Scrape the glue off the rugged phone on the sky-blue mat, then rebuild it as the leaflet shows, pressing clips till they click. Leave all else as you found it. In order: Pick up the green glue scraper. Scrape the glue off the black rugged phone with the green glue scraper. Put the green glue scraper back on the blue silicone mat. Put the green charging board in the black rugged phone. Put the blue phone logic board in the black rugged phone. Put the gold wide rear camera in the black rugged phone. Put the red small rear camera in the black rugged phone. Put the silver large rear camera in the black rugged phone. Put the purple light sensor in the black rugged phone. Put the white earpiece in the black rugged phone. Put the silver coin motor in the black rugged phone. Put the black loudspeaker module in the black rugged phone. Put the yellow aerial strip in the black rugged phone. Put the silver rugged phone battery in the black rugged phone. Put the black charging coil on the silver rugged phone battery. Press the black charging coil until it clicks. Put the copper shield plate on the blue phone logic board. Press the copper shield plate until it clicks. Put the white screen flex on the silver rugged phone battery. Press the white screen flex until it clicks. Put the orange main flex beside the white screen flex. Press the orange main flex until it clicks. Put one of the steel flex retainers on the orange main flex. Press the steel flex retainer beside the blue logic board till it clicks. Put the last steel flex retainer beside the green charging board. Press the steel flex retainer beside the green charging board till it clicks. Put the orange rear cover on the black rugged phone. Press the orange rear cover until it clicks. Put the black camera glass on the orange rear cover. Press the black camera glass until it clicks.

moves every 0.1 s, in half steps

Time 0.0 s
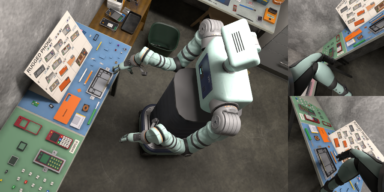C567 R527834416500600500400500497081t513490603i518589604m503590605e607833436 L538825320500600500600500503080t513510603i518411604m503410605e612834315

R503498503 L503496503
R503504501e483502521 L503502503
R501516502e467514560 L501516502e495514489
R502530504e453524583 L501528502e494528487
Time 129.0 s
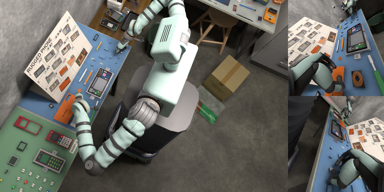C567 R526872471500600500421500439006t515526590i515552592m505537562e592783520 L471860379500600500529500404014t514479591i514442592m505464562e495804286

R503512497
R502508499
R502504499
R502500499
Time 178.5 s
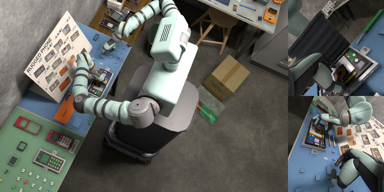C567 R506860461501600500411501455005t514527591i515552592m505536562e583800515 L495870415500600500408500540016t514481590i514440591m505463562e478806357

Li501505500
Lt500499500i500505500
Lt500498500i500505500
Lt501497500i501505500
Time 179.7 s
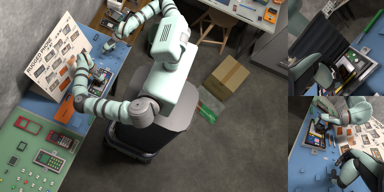C567 R506860461501600500411501455005t514527591i515552592m505536562e583800515 L495870415500600500408500540000t515471591i516457592m505463562e478806357

Lt500495500
Lt500495500
Lt500495499
L501500497t500498498i500503498m500500499
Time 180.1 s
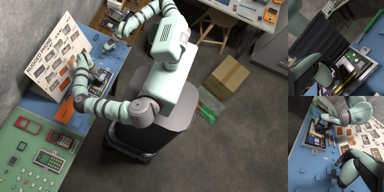C567 R506860461501600500411501455005t514527591i515552592m505536562e583800515 L495870415500600500408500540000t515466591i516456592m505463562e478806357

L502502499m500500497
L504502498501498502500
L503502497m500500497
L501506497500500500500
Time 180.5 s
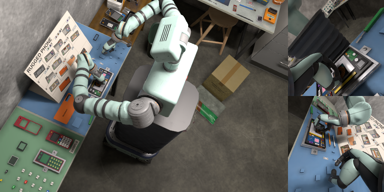C567 R506860461501600500411501455005t514527591i515552592m505536562e583800515 L495871415500600500408499539000t514467590i516458591m506463560e478807357

L501508497
L501510497m500500499
L499514498t502487493i502511493
L499518498t504478485i505519485m500500499
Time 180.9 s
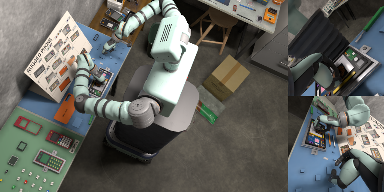C567 R506860461500600500411500455005t514527591i515552592m505536562e583800515 L495872415500600500408500539000t515467589i516458590m506463558e478807358

L498520496t505473479i506523478m500500498
L498520496m500500497
hold
L498512496m500500498
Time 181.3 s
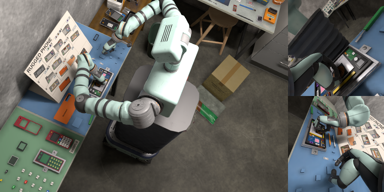C567 R506860461500600500411500455005t514527591i515552592m505536562e583800515 L495872415500600500408500539000t515466589i517458590m506463555e478807358

L498502496m500499498
L498492496e502504495
L501486497t506475478i506523477e499502494
L503486497t505479482i505520481
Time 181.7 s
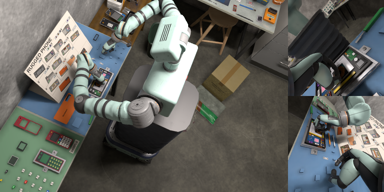C567 R506860461501600500411501455005t514527591i515552592m505536562e583800515 L495871415500600500408500539000t514464590i516458591m506462553e478808357

Lt504481485i504518484
Lt504480484i504519483m500500501
Li505519483
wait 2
Lt504483486i505516486m500500498
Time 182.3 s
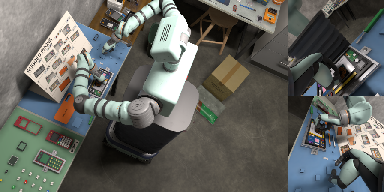C567 R506860461501600500411501455005t514527591i515552592m505536562e583800515 L495870415500600500408500539000t514465590i516458591m506462554e478807357

Lt503486488i504513488
Lt502488491i503511491m500500498
Lt502490491i503510491
L501492497t502494494i502505494m500500501
L499488498t500506499i500493499m500501505
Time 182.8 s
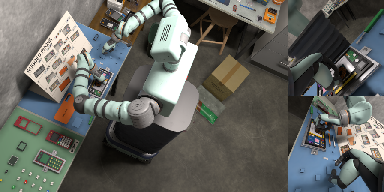C567 R506860461501600500411501455005t514527591i515552592m505536562e583800515 L495870415500600500408500539000t514465589i516458590m506462552e478807357

L498488496500490500500t500515501i499483502m500501509
L496492495500478500500t499516502i498482503m500501506
L491496493500460500500i499488502m499500505
L488498492500444500500t500504500i500496500m499500503
